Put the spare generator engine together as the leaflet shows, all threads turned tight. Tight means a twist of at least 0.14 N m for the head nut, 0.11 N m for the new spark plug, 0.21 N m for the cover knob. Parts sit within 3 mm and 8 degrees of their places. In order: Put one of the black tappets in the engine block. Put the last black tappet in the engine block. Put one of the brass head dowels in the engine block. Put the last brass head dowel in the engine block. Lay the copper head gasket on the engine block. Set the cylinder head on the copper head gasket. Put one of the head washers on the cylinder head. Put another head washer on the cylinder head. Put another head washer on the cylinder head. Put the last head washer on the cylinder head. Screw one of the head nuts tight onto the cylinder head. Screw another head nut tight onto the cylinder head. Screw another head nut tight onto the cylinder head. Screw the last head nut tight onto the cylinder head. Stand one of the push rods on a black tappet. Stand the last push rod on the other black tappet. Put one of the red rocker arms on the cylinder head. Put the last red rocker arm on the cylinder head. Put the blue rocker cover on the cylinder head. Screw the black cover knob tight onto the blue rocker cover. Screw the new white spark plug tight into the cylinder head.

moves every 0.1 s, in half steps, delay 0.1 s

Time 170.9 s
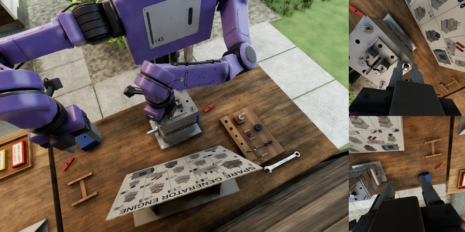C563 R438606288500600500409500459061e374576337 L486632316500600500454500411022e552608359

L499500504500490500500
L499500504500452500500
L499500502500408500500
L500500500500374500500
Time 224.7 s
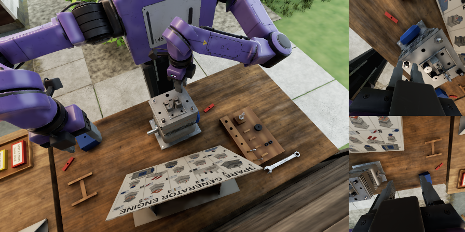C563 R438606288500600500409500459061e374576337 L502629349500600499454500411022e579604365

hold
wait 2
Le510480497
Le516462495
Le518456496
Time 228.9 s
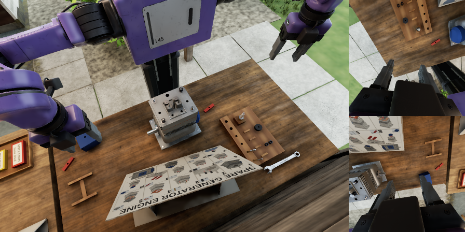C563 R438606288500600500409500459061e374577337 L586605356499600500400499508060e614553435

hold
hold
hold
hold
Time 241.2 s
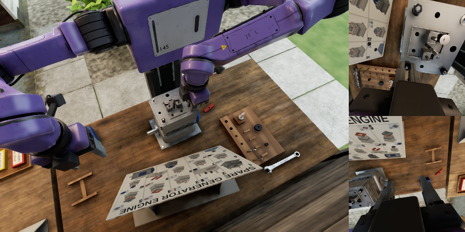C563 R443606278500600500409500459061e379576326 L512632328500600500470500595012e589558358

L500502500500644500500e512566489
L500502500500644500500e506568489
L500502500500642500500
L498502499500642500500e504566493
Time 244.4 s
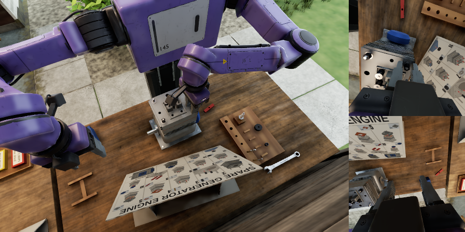C563 R443606278500600500409500459061e379576326 L512632328500600500559500419022e589594355

L502498501500356500500
L500498500500356500500e509438499
L500498500500356500500
L500500500500358500500e503442503
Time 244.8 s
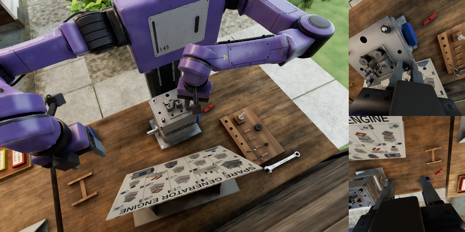C563 R443606278500600500409500459061e379577326 L512632328500600500599500490022e591584355

L502500501500358500500
L502500501500358500500e498440506
L500498500500356500500e497438508
L500498500500356500500e492444506
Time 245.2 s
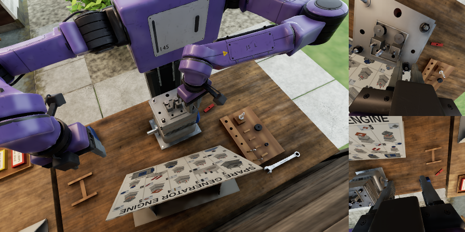C563 R443606278500600500409500459061e379577326 L512632328500600500574500567022e591573356

L500498500500356500500
L500500500500358500500e487440508
L500500500500358500500
L499500502500358500500e481438512
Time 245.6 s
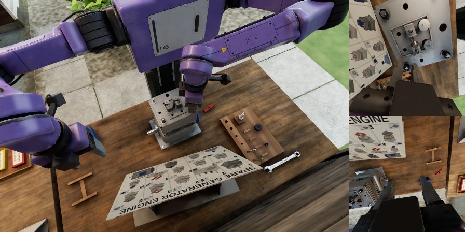C563 R443606278500600500409500459061e379576326 L512632328500600500500500600022e589563357

L500498500500356500500
L500500500500356500500e476440515
L500498500500356500500
L500500500499358502500e468440519
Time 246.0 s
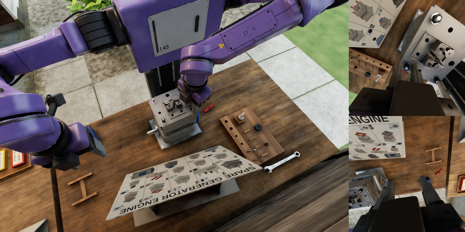C563 R443606278500600500409500459061e379576326 L512632328500600500425500567022e585551359

L502498501499358502500
L499500502500358500500e461440522
L500498500500356500500
L500500500500356500500e449442525
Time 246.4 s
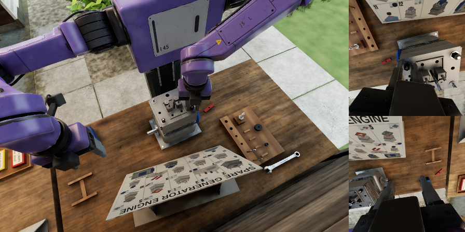C563 R443606278500600500409500459061e379576326 L512632328500600500401500490022e579541363

L500500500500358500500
L500500500500358500500e443448529
L500500500500366500500
L500498500499404502500
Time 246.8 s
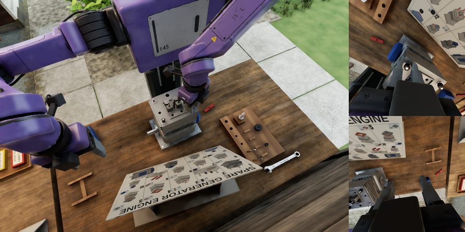C563 R443606278500600500409500459061e379576326 L512632328500600500441500419022e570531367

L502498501499448502500
hold
hold
L500500500
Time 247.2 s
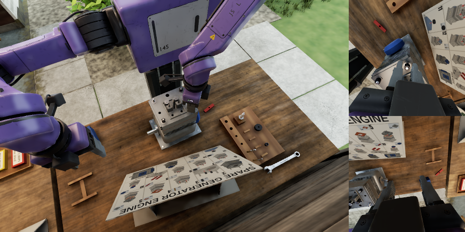C563 R443606278500600500409500459061e379577326 L512631328500600500471500404022e564526371

hold
hold
hold
hold
L499500502
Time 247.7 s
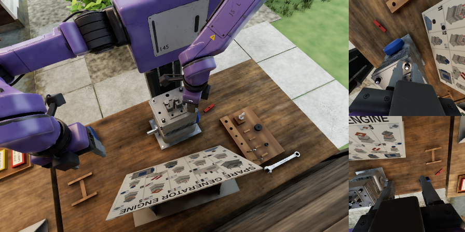C563 R443606278500600500409500459061e379577326 L512631328500600500470500404022e564526371

hold
hold
L500500500500500500478
hold
hold
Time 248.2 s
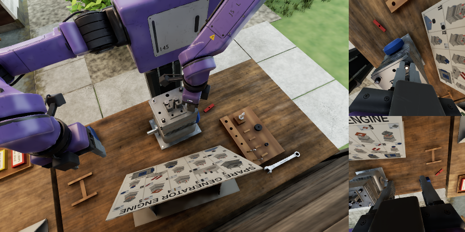C563 R442606278500600500409500459061e379577326 L511631328500600500470500405012e564526371

hold
L501500503501526498500
L501500503501570498500e534526480
L501500503501612498500
L501500503500634500500e564554467
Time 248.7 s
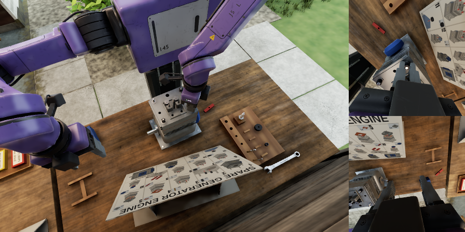C563 R442606278500600500409500459061e379577326 L511631328500600500458500409012e566528370

L500500500500642500500
L500500500500644500500e561564470
L500500500500644500500
L500500500500642500500e551570473
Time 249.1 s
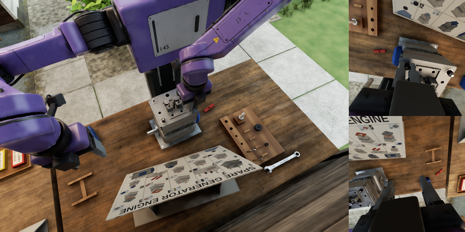C563 R443606278500600500409500459061e379576326 L512632328500600500406500467012e576536365

L498500499500642500500
L498500499500642500500e539570478
L498500499500644500500
L497500501500644500500e529568483
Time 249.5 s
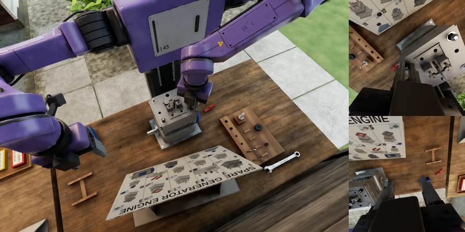C563 R443606278500600500409500459061e379576326 L512632328500600500412500548012e583547361

L496500501500644500500e527570484
L496500501500644500500
L496500501500642500500e519566488
L495500502500642500500e515566488
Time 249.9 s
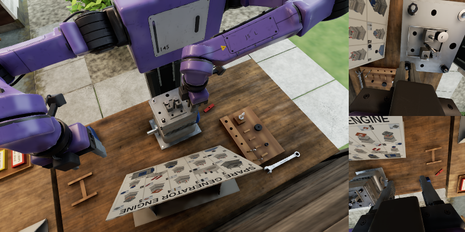C563 R443606278500600500409500459061e379577326 L512632328500600500477500597012e588559358

L495500502500642500500
L495500502500644500500e510568491
L494500504502644501500
L496500505502644501500e503572492
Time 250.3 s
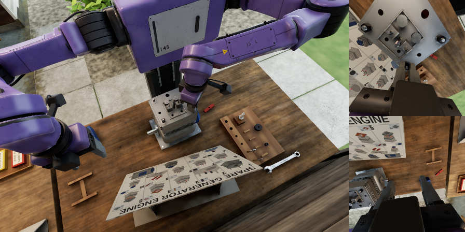C563 R443606278500600500409500459061e379576326 L512632328500600499557500582012e590569356

L496500505502644501500
L496500505502644501500e499566496
L496500505500644500500
L498500506500644500500e496568501
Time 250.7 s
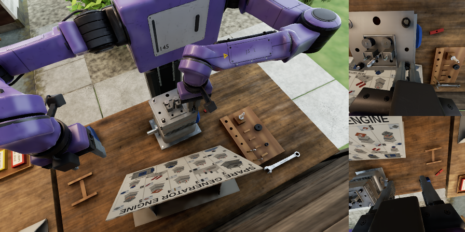C563 R443606278500600500409500459061e379576326 L512632327500600500599500513012e591580355

L498500506500644500500
L498500506500642500500e489568502
L500500506500642500500
L501500504500644500500e482562502
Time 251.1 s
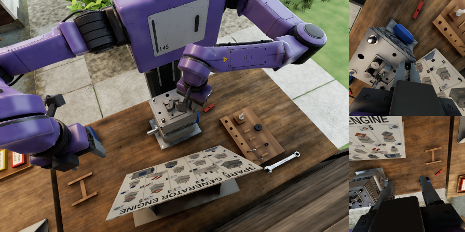C563 R442606278500600500409500459061e379576326 L512632327500600499576500435012e590591355

L501500504500644500500e480560504
L501500504500644500500
L501500503500618500500e479550506
L501500503500574500500
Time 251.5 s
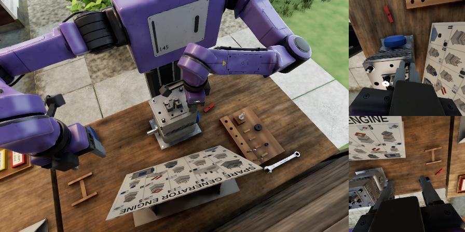C563 R442606278500600500409500459061e379577326 L511632328500600499502499400012e587601356

hold
hold
hold
hold
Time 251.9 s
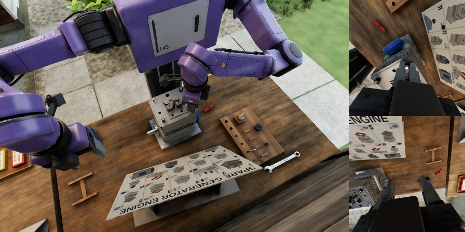C563 R442606278500600500409500459061e379576326 L511632328500600500470499405012e585605357

L501500503500500500510
hold
hold
L500500500
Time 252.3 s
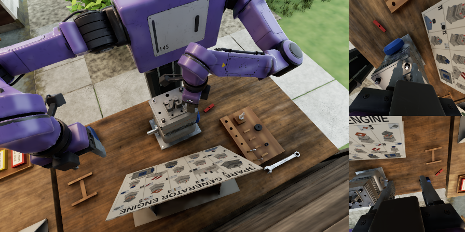C563 R443606278500600500409500459061e379576326 L512632328500600500470499405022e586605357

L500500500501474498500
L500500500500430500500e510470495
L500500500500388500500
L500498500500366500500e519446494
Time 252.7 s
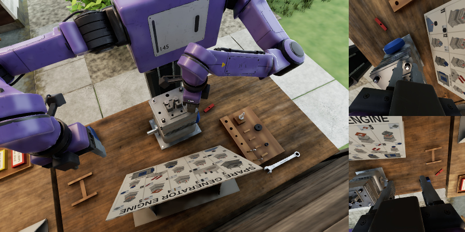C563 R443606278500600500409500459061e379576326 L511632328500600500483500401022e586603356

L500498500500358500500
L500500500500358500500e518444498
L500500500500356500500
L500500500499358502500e513440500
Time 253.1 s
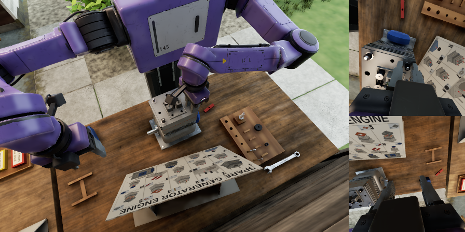C563 R443606278500600500409500459061e379577326 L511632328500600500559499419022e589593355

L500498500499358502500e510442501
L500498500499358502500
L500498500500356500500e504442501
L502500501500356500500
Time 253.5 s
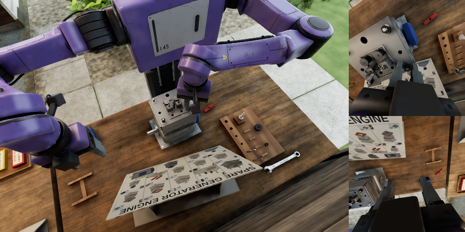C563 R443606278500600500409500459061e379576326 L511632328500600500599500489022e591583355

L500500500502356501500e499440504
L500500500502358501500
L500500500502358501500e494438506
L502498501500358500500e491440508
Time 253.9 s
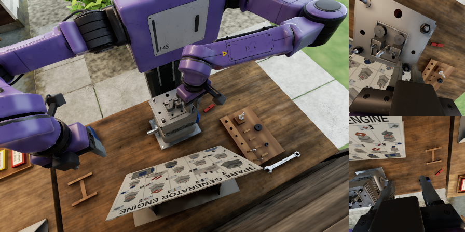C563 R443606278500600500409500459061e379576326 L511632328500600500574500567022e591572356

L502498501500356500500
L499500502500356500500e486438510
L500500500500356500500
L500500500500358500500e479438512
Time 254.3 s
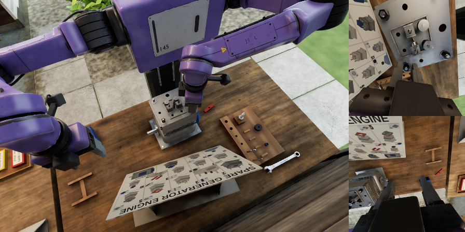C563 R443606278500600500409500459061e379576326 L512632328500600500500500600022e589561357

L500498500500358500500
L500500500500358500500e474442514
L500500500500356500500
L502500501500356500500e468440521
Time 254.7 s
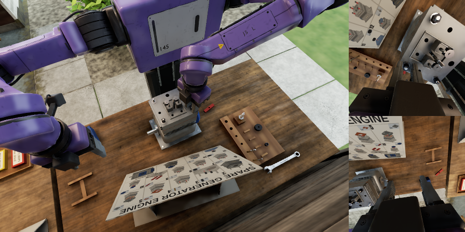C563 R443606278500600500409500459061e379576326 L511632328500600500426500567022e585550359

L500498500500356500500
L500498500499358502500e458440524
L500498500499358502500
L502500501499358502500e450444527
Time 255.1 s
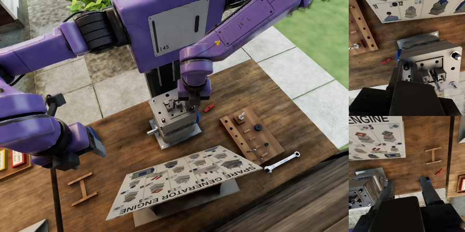C563 R443606278500600500409500459061e379577326 L511632328500600500401500489022e578540363

L502500501500358500500
L500500500500356500500e439448530
L500498500500382500500
L500498500500426500500
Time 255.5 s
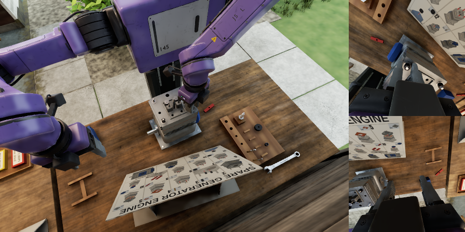C563 R443606278500600500409500459061e379577326 L512632328500600500441500419022e568530368

hold
hold
hold
hold
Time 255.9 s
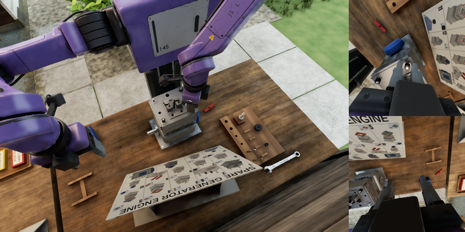C563 R443606278500600500409500459061e379577326 L512632328500600500470500404022e564527370

L500500500500500500478
hold
hold
hold
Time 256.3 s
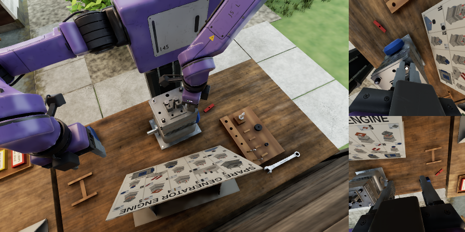C563 R443606278500600500409500459061e379577326 L512632328500600500471500404012e564527370

L499500502500508500500
L499502502500548500500
L499502502500592500500e546534476
L499502502500626500500
L499502502502640501500e567560466
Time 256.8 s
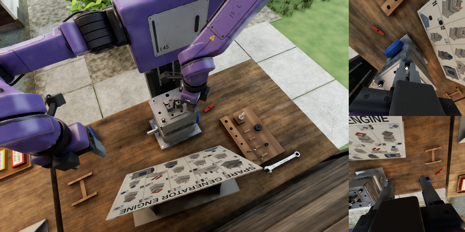C563 R443606278500600500409500459061e379577326 L512632328500600499451500413012e567529369

L499502502502644501500
L499502502502644501500e559568469
L499502502502644501500
L499502502502644501500e549572474
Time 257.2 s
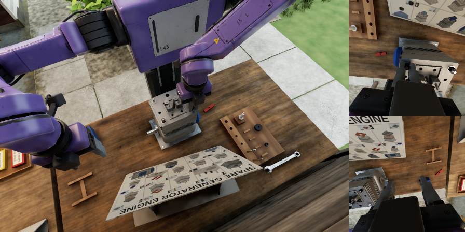C563 R443606278500600500409500459061e379576326 L512632328500600499403500477012e577538364

L497502501502644501500
L497502501500646500500e537572479
L497502501500646500500e532572479
L497502501500644500500
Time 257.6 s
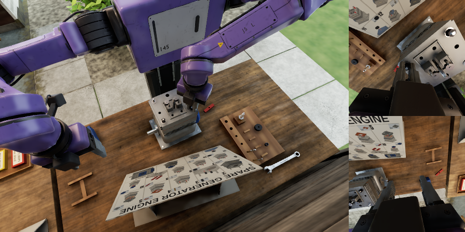C563 R443606278500600500409500459061e379577326 L512632328500600500417501556012e584549360

L497502501500644500500e524570485
L497502501502644501500
L497502503502646501500e515574486
L497500503502646501500
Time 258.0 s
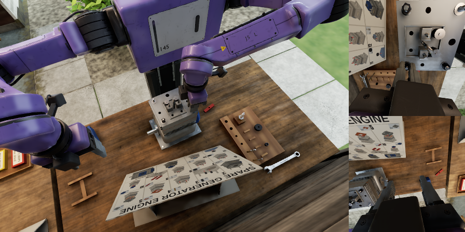C563 R443606278500600500409500459061e379577326 L512632328500600499487501599012e589560357

L497500503500644500500e513568492
L497500503500644500500
L497500503500644500500e506570494
L497500503502646501500
